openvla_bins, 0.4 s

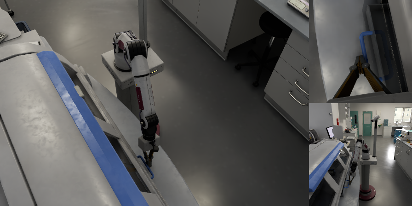R -31 325 1646, -2 87 50, -82 27 -51, 0. Camera 2315, 1 -59 -81

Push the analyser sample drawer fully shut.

138 104 111 117 149 122 0
